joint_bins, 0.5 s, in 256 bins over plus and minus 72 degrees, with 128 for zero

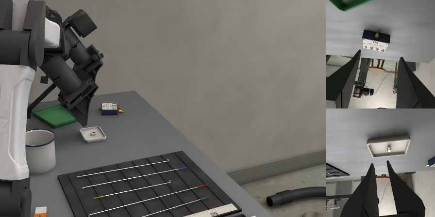R joints 65 28 85 51 124 58, 297 66 53, 60 -4 -80, -3 100 -7, 21. L joints 5 -10 131 24 81 -11, 378 254 62, 56 -21 -80, 32 95 -2, 60. Camera 40 -922 536, 41 82 -40, 90 -43 5

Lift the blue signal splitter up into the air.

129 129 127 128 129 128 70 127 129 128 128 127 126 255
